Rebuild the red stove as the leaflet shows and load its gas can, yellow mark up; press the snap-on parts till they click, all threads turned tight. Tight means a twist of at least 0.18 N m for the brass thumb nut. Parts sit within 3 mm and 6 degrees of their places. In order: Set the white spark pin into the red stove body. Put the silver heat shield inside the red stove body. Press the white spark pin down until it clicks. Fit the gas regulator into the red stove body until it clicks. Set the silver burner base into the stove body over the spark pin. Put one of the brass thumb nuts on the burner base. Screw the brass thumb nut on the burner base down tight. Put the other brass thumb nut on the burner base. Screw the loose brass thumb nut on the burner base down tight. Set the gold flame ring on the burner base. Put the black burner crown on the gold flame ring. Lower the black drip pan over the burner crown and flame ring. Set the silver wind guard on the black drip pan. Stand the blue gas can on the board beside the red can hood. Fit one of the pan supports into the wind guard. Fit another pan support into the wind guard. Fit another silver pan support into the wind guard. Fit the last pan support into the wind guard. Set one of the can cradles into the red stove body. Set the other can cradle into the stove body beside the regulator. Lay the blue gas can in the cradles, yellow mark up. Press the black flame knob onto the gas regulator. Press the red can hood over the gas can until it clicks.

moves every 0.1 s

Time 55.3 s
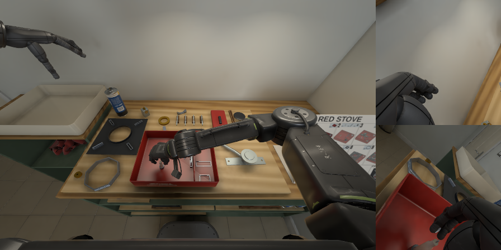C548 R472622306493599508404491527026t512520605i521559606m505558606r492534555l482533550e572568307 L410542347517595526449531419081t513510603i518411604m503410605r489410602l476412586e375536251 E500548

R501513499
hold
hold
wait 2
Rt500506500i499492500m500494500
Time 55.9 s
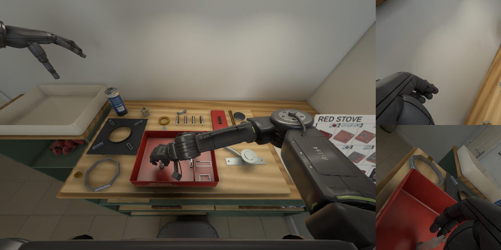C548 R472624306493599508404491527026t512520605i521559606m505558606r492534555l482533550e572571306 L410542347517595526449531419081t513510603i518411604m503410605r489410602l476412586e375536251 E500548

hold
Rt500506499i499492499m500494499
Rt500506499i500492499m500494499
Rt500505500i500493500m500494500
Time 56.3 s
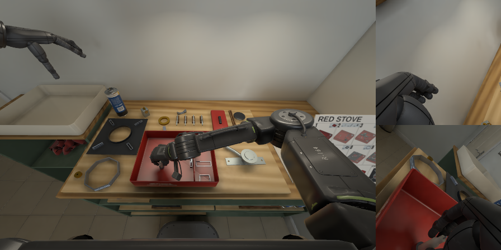C548 R472624306493599508404491527011t512527604i520549605m505551605r492534555l482533550e572571306 L410542347517595526449531419081t513510603i518411604m503410605r489410602l476412586e375536251 E500548

Ri500495500
Rt500498500i500499499m500495500
hold
Rt501507498i499495499m500498499
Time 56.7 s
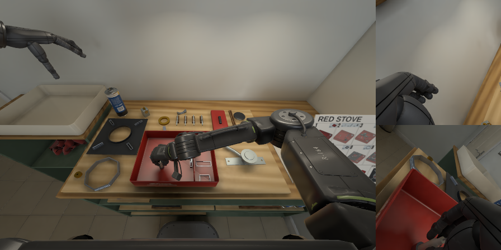C548 R472624306493599508404491527008t512526605i520547605m505546606r492534555l482533550e572570306 L410542347517595526449531419081t513510603i518411604m503410605r489410602l476412586e375536251 E500548

Rt501513497i499493499m500498498r500500498l500500498
Rt501512497m500497497l501500498
Rt501509498i499493498m500496498r500500497
Ri498493497l501501498
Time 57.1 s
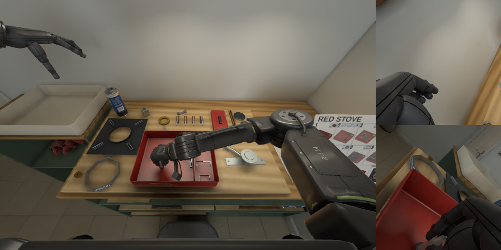C548 R472624306493599508404491527004t512529605i521545606m506547605r492534553l482533548e572571306 L410542347517595526449531419081t513510603i518411604m503410605r489410602l476412586e375536251 E500548

Rr500500498
Rt501509497r500500498l500500498
hold
Rt501510497r500500498l500500498
hold
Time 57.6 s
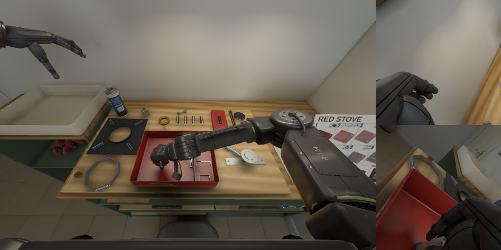C548 R472624306493599508404491527004t512528605i520545606m506546605r492534550l482534545e572571306 L410542347517595526449531419081t513510603i518411604m503410605r489410602l476412586e375536251 E500548

Rr500500498l500501498
R500499499499500499500t501511497r500501498
R499499500498500497500
R499499500497500496500t502511497l500501499
R499499500496500495500
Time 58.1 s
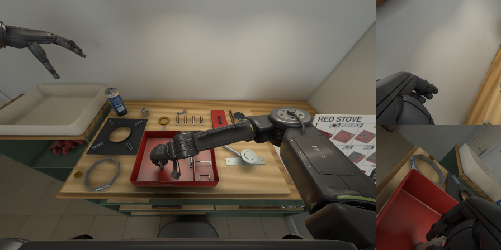C548 R472624306495600506404494527004t512529605i520545606m506546605r492535548l482534544e570569307 L410542347517595526449531419081t513510603i518411604m503410605r489410602l476412586e375536251 E500548

R499499500496500495500i498493498r499501499l500501499
R499498500496500496500
R500498501497500496500
R500498501497500496500
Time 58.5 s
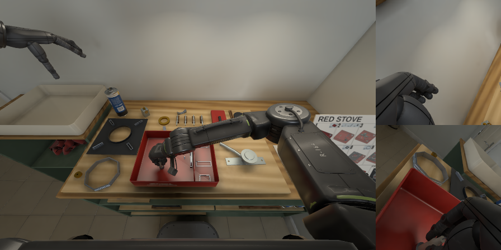C548 R472624307501600501404500527004t512529605i520545606m506546605r491535547l482535543e568567308 L410542347517595526449531419081t513510603i518411604m503410605r489410602l476412586e375536251 E500548

R500499500
hold
Ri498492497r500501499
hold
Rm499495498
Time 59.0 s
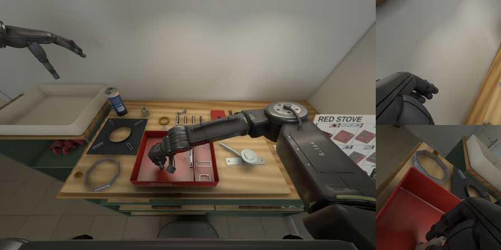C548 R471624307503600499404503527004t512529605i520545606m505546605r491536547l482535543e566566308 L410542347517595526449531419081t513510603i518411604m503410605r489410602l476412586e375536251 E500548

Rt502512496
hold
Ri498492496
R502499499
Rt502513496
hold
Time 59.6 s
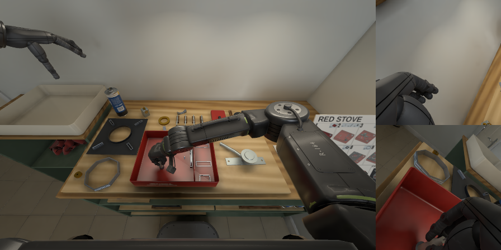C548 R472624307503600499404503527003t512529605i521544605m505546605r491536547l482535543e567566308 L410542347517595526449531419081t513510603i518411604m503410605r489410602l476412586e375536251 E500548

hold
R501500499
R501502499500500499500
R501504499
R501505499
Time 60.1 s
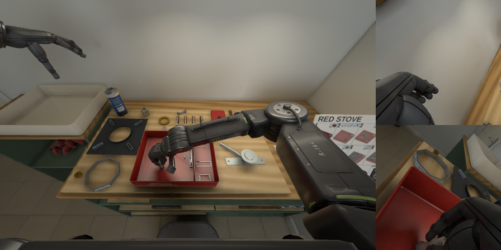C548 R472624307504600499404504527003t512529605i521544605m505546605r491536547l482535543e566566308 L410542347517595526449531419081t513510603i518411604m503410605r489410602l476412586e375536251 E500548

R501506499500500499500
R501506499
hold
hold
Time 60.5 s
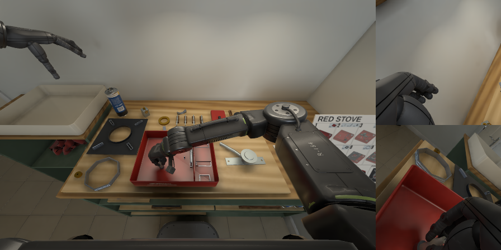C548 R471625307504600499404504527003t512529605i521543605m505546605r491536547l482535543e566566309 L410542347517595526449531419081t513510603i518411604m503410605r489410602l476412586e375536252 E500548

hold
R502505499t504520492i496489495m500492496r500500501
R502506499t505530485i495484492m499487493
R502507499t505531484i495483492
R501507498i495482491m498485491
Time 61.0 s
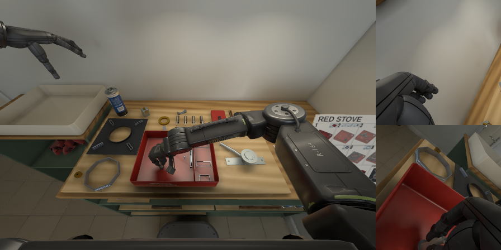C548 R471626307504600499404504527003t511530604i520543605m508547606r491536547l482535543e566567308 L410542347517595526449531419081t513510603i518411604m503410605r489410602l476412586e375536251 E500548

Rt506531484m496486492r500500499
R502505498m496484491
Rt508530484i496485492
hold
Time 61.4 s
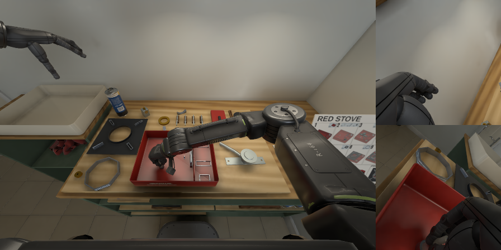C548 R471626307504600499404504527000t510532603i519540604m504548605r491536547l482535543e565567309 L410542347516595526449531419081t513510603i518411604m503410605r489410602l476412586e374536252 E500548

hold
Ri497488493m500482490
Rt505515494i498494497m501491496
Rt501500500i500499500m500499500
Rt500499500i500501500m499500500
Rt501499500i500502500m499501500
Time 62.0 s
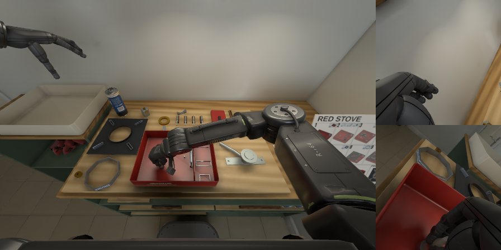C548 R471627307504600499404505527003t509529604i519540604m504549606r491536547l482535543e566567309 L410542347517595526449531419081t513510603i518411604m503410605r489410602l476412586e375536252 E500548

Rt501499500i500503500m500502500
Rt501499500i500504501m500503500
Rt502492500i501515501m500509500r500499503l500499503
Rt503490500i501519500m501509499
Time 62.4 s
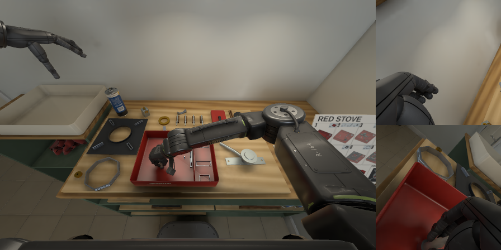C548 R472627307505600499404505527014t510525604i519548605m504554606r492535548l482535544e566567308 L410542347517595526449531419081t513510603i518411604m503410605r489410602l476412586e375536252 E500548

Rt503493501i501520500m501505500r500498506l501498505
Rt502498501i500508501l500500503
Ri500500501m501500500r500500503
Ri500496501m501500500r500500502l500500501
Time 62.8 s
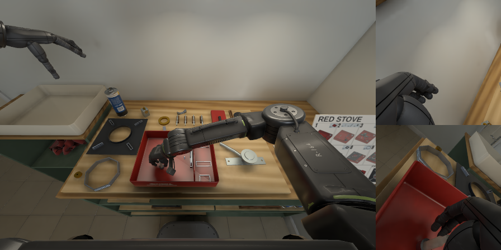C548 R472627307505600499404505527026t512521605i520560605m505558605r492534553l481534548e566568308 L410542347517595526449531419081t513510603i518411604m503410605r489410602l476412586e375536251 E500548

Rr500500502l500500501
hold
Ri500499500l500500501
Rr500500501
R501498499
R501492499
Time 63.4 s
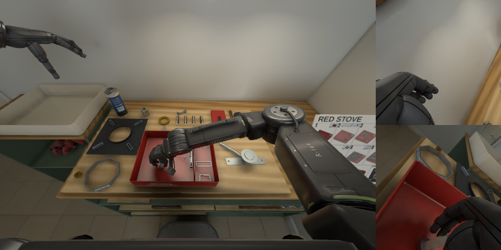C548 R472627307505600499404505527024t513521605i520558605m505558605r492534555l481534549e566568308 L410542347517595526449531419081t513510603i518411604m503410605r489410602l476412586e375536251 E500548

R501484499l501499501
R501478499
R501476499
R501476498e499482502
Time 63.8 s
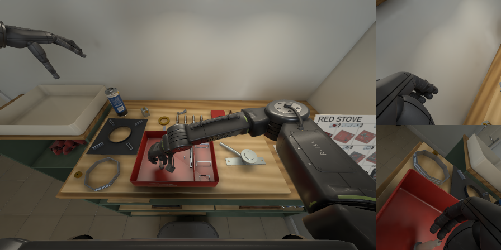C548 R472621307505600499404505527024t513521605i520558605m505558605r492534555l482533550e566564309 L410542347517595526449531419081t513510603i518411604m503410605r489410602l476412586e375536251 E500548

R501478499
R501484499
hold
hold
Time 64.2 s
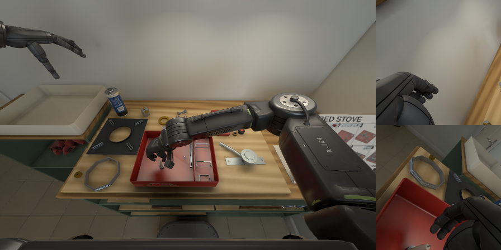C548 R472615307505600499404505527024t513521605i520558605m505558605r492534555l482533550e566559309 L410542347517595526449531419081t513510603i518411604m503410605r489410602l476412586e375536251 E500548

hold
hold
R501490499
R501481499
R501473499
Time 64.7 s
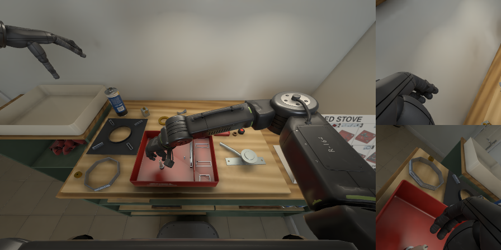C548 R472613307505600499404505527024t513521605i520558605m505558605r492534555l482533550e566558309 L410542347517595526449531419081t513510603i518411604m503410605r489410602l476412586e375536251 E500548

R501472499
R501480499
R501489499
hold
